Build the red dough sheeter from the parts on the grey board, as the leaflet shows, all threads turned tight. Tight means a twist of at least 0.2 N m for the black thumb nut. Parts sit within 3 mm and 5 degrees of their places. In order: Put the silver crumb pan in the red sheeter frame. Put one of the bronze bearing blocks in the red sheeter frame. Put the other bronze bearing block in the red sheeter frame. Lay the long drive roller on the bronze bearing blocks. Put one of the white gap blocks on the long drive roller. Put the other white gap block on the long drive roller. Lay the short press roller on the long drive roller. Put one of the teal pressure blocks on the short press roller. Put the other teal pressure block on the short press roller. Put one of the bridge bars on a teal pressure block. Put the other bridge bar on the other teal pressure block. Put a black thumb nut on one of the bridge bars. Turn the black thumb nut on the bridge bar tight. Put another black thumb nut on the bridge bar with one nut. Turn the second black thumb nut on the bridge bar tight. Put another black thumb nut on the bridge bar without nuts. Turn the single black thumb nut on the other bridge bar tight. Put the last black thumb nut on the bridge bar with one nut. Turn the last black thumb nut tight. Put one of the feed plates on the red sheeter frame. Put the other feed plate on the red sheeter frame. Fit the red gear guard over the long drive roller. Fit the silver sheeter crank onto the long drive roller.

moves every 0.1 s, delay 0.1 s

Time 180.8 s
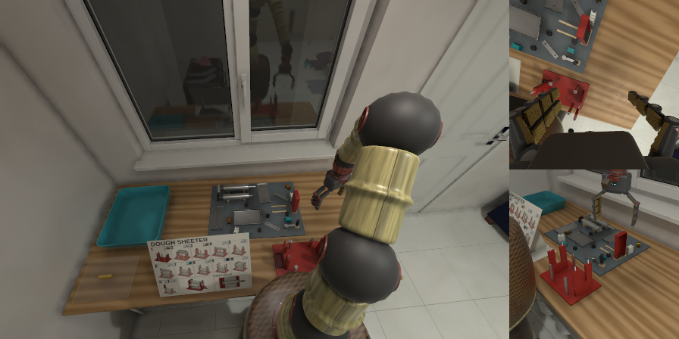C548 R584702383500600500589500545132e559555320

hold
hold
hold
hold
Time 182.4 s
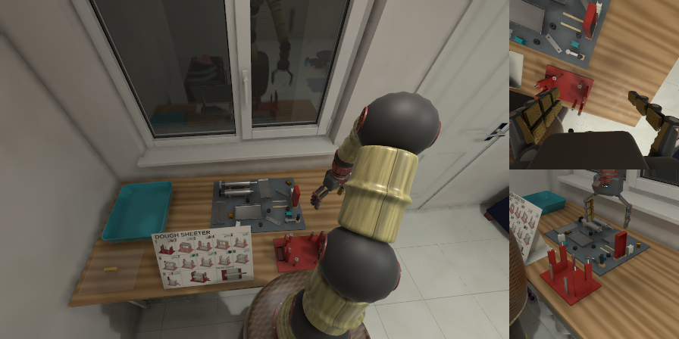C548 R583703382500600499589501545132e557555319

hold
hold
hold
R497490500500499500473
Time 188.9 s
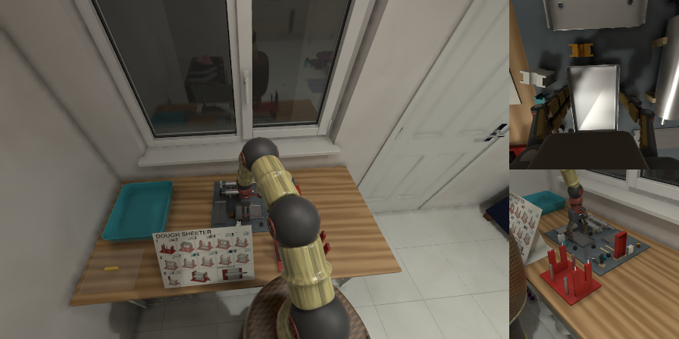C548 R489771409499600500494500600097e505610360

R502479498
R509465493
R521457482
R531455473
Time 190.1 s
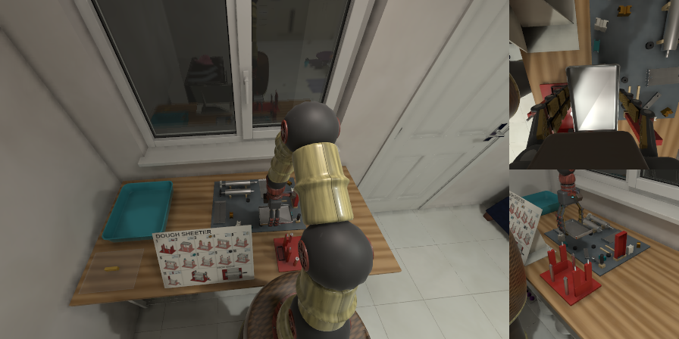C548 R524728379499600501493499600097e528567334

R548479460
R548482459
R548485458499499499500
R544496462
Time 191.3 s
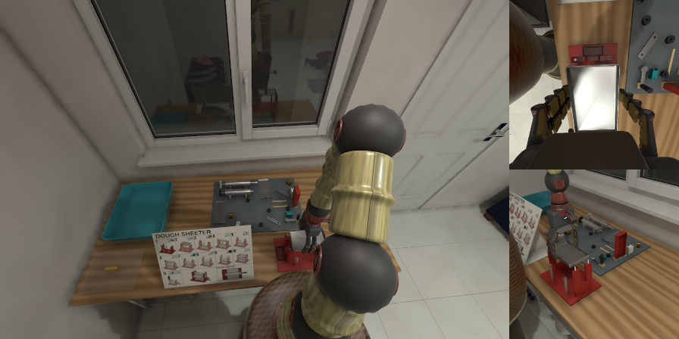C548 R557732350499600500492500600097e551563324

hold
hold
hold
hold
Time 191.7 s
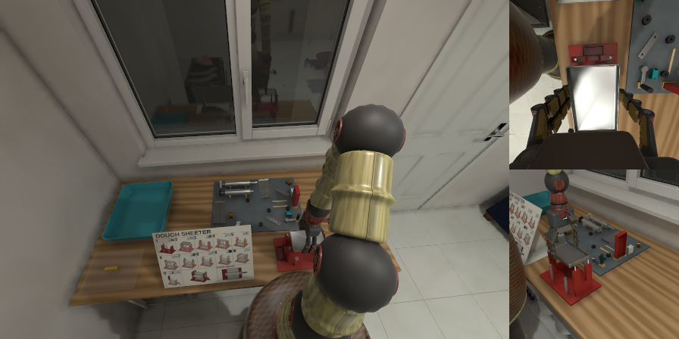C548 R557732350499600500492500600097e550563324

R499498499
hold
R499498498
hold
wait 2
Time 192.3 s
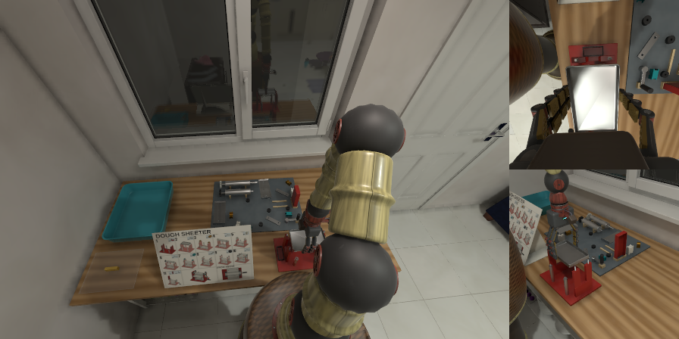C548 R557732350499600500492500600097e550563324

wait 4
R500505499
R500512500500500499500
R500518499
R499522499
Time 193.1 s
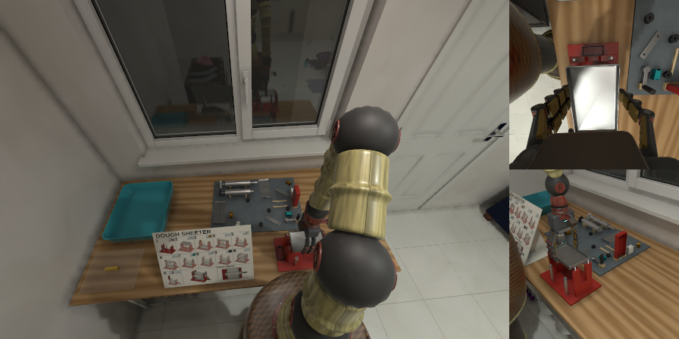C548 R557737351500600499492501600097e551567329

R499528499501500500500
R499533498
R500534498
R500534498
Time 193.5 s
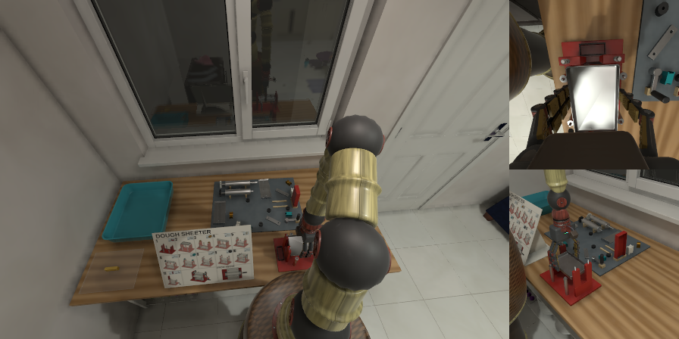C548 R557750350500600500492500600097e553576336

R500533499
R499531498
R498523498
R496516498
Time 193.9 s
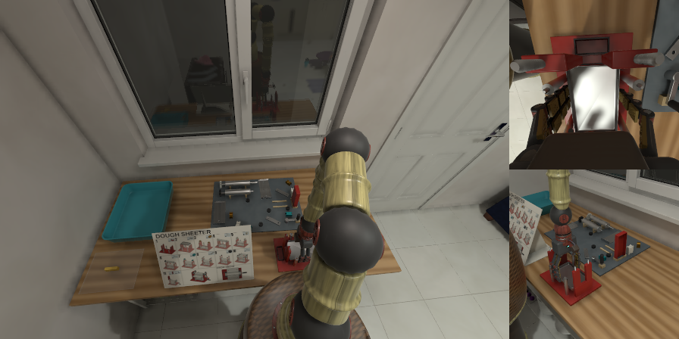C548 R556764350500600500492500600097e555590345

R496509499
R497506498
hold
hold
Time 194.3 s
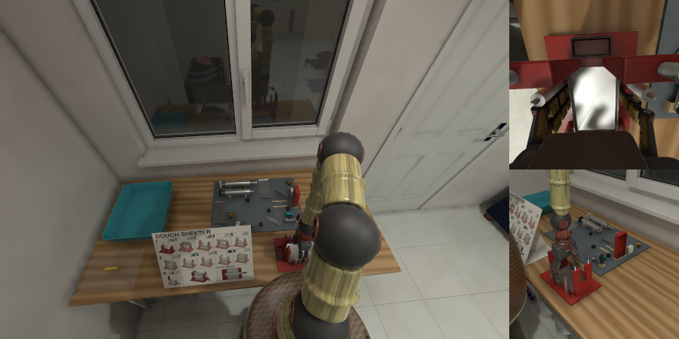C548 R555769350500600500492500600097e554596348

R498499498
hold
hold
R501499498
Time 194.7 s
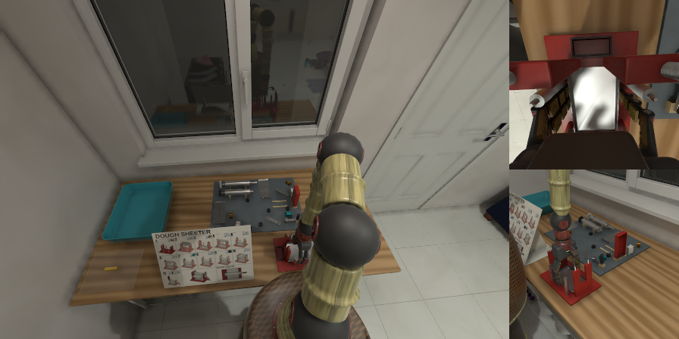C548 R555769350500600500492500600097e554596348

R503500498
R503500499
R503501499
R501501499
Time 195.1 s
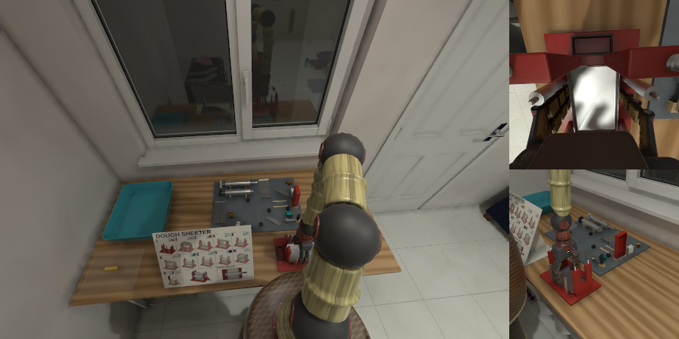C548 R557769350500600500492500600097e556596348

hold
hold
R500498499500500500500
hold
hold
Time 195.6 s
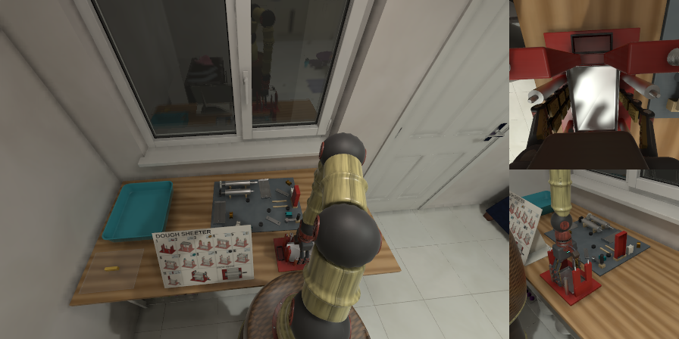C548 R557769350500600500492500600097e556596348

hold
R499499499500500500515
hold
hold
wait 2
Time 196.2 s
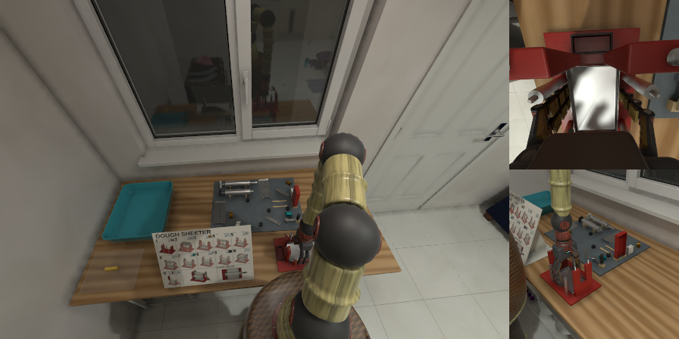C548 R557769350500600500492500600101e556596348

hold
hold
R500489498
R500477498
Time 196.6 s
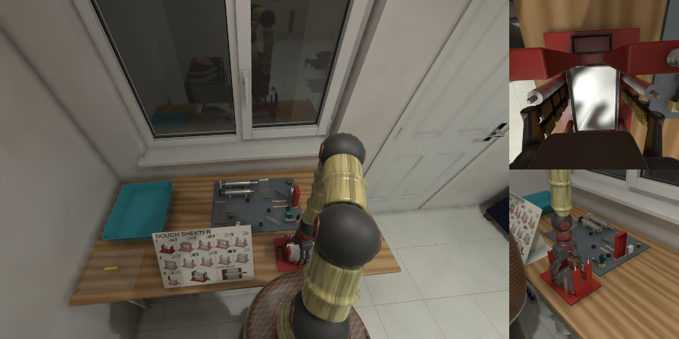C548 R557769350500600500492500600112e556596348

R500460500
R499445500
R500441508500502500500
R500447517500504500500
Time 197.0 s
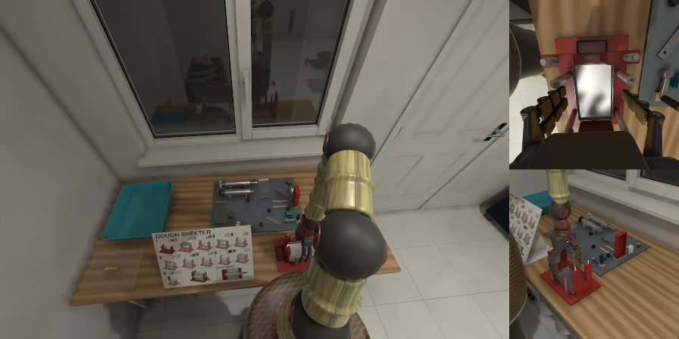C548 R557754350500600500492500600112e554581339

R500457531500507500500
R501467547499511500500
R501475558499514501500
R501480563500514501500
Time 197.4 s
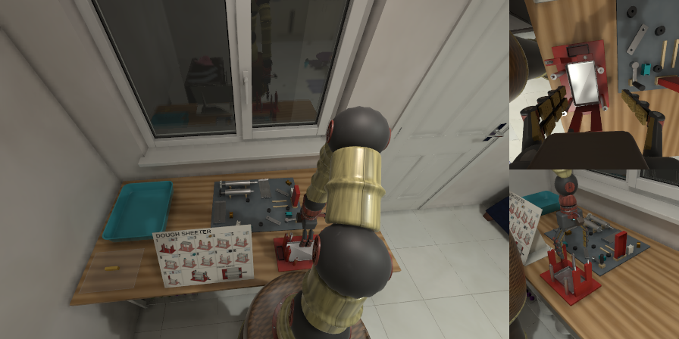C548 R557735364501600500503500600112e550567333

R501482562500515500500
R501483562500515500500
R500486562501515500500
R500490562501515500500
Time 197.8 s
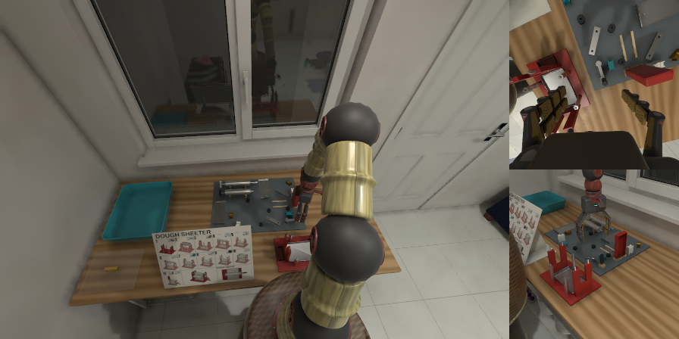C548 R558728390500600499525501597112e548569338

R500494563501515500500
R501498563501515500500
R501502563502515500500
R501505562502514500500
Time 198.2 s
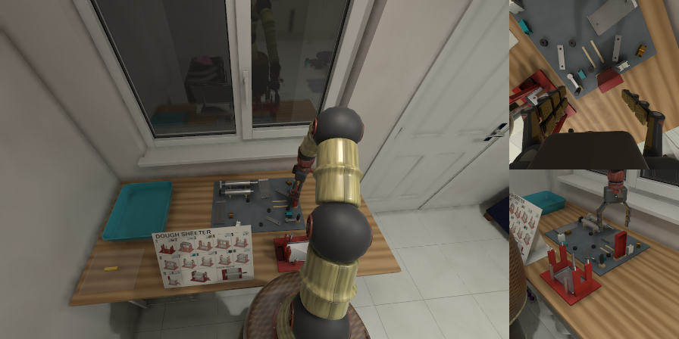C548 R559726418500600498546502589112e548579349

R501506562502514500500
R500508562502515500500
R500510557502514500500
R500515547501511500500
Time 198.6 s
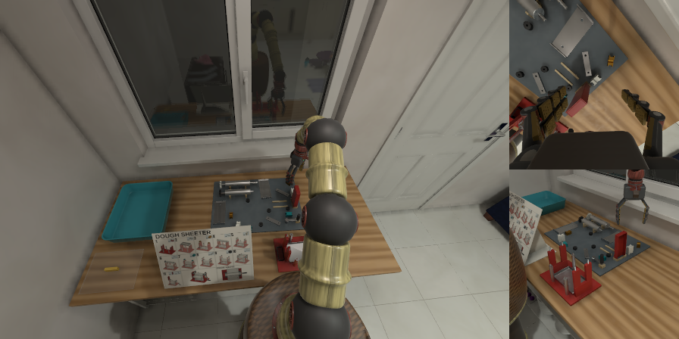C548 R559730448500600499567501574112e548602365

R500520532502508500500
R500525515502504500500
R500523504
R500515499
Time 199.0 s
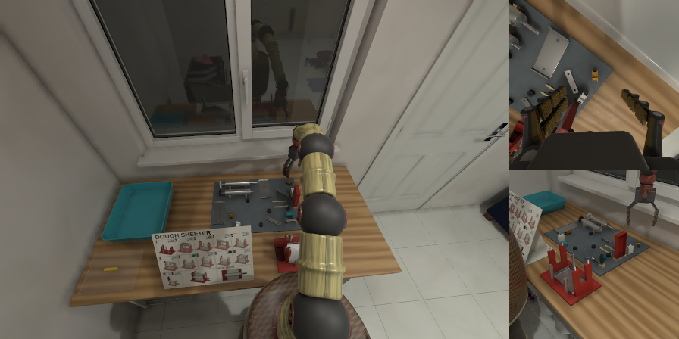C548 R559738460499600498574502567112e548616370

R500507498
hold
hold
hold
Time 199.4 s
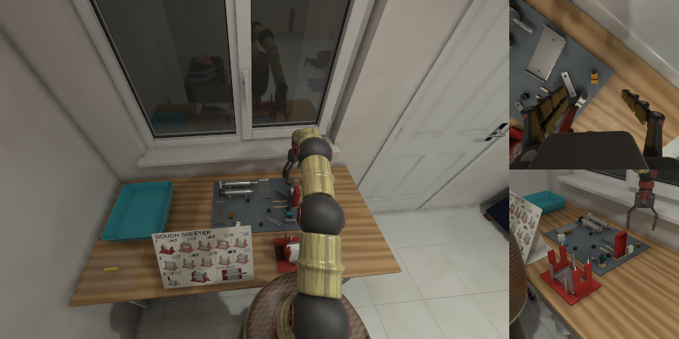C548 R559743460499600499574501567112e548619371

R499509499501500500460
R499519500501500500460
R499524499501500500460
R499521499
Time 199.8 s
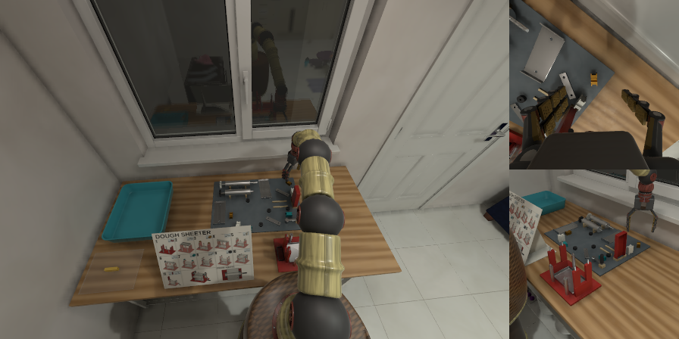C548 R559748461499600500574501567112e548623372

R499520498
R500520497
R500519498501500499460
R500519498500500499460
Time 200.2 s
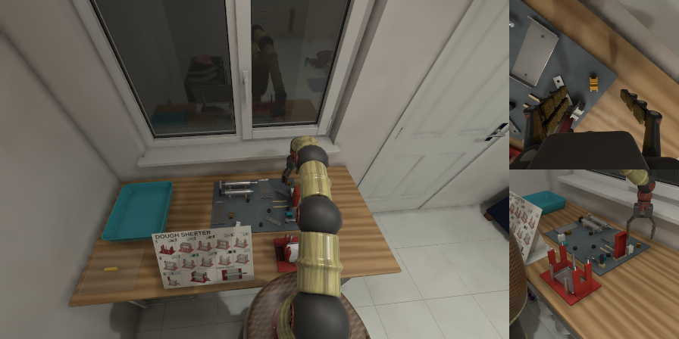C548 R559758461499600501574500567105e548630373

R499519498500500500460
R500517499501500500460
R500512498501500500460
R500506498501500500464
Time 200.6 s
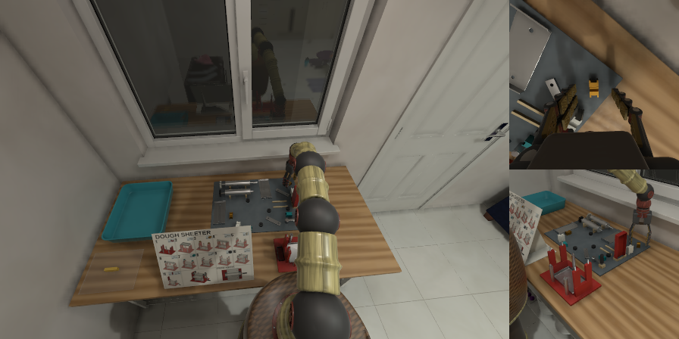C548 R559767461500600500574500567070e548638374

hold
R499498499
hold
hold
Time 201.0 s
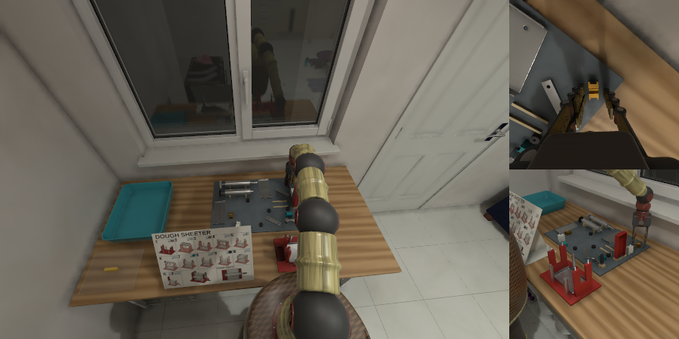C548 R559769461500600501574499567034e548639374

hold
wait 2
R500497498
R500496497
hold
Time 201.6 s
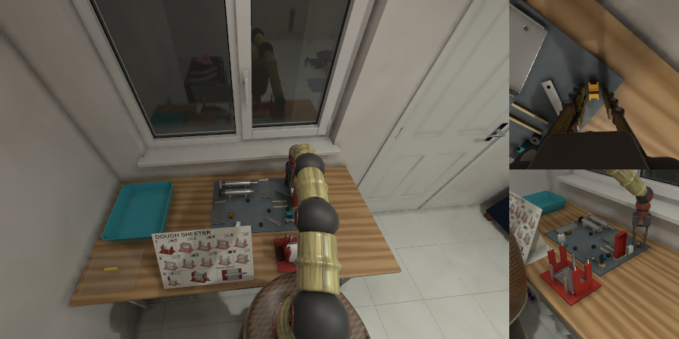C548 R559769461500600501574499567034e548639374

hold
hold
hold
R499498499500500500466
hold
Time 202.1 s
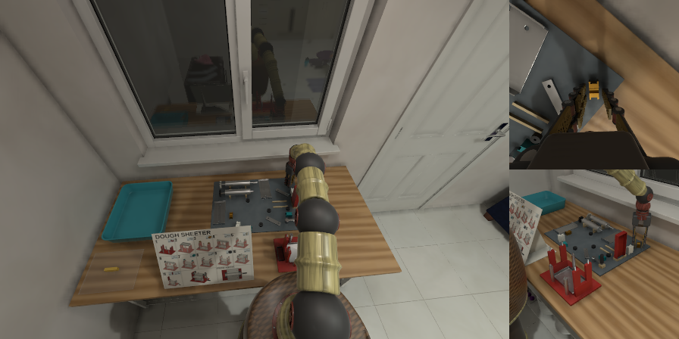C548 R559769461500600501574499567034e548639374

hold
hold
hold
hold
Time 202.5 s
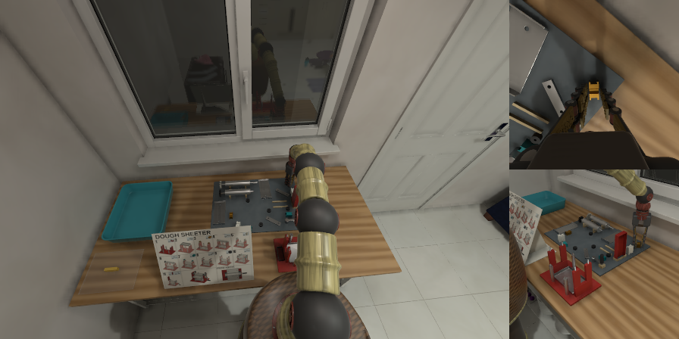C548 R559769461500600501574499567023e548639374

R500498498
hold
hold
hold
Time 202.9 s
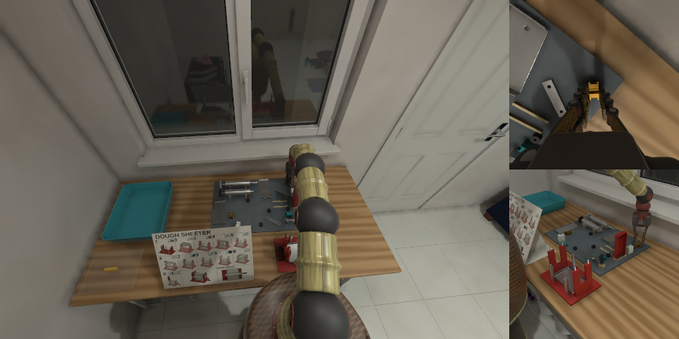C548 R559769461500600501574499567019e548639374

R500491498
R500479498
R500461499
R499447498
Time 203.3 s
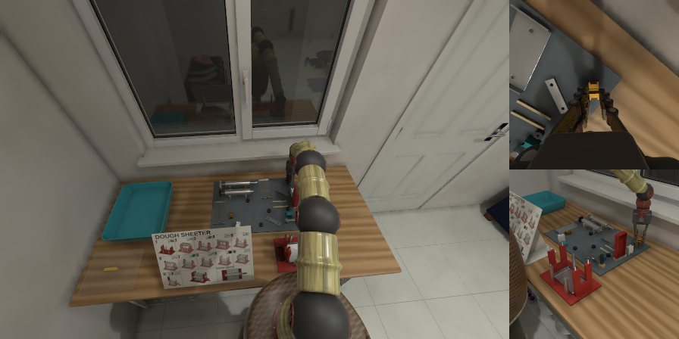C548 R559763460500600501574499567019e548635373

R500438496
R501436490499501500500
R504440480499503500500
R507446468499506500500
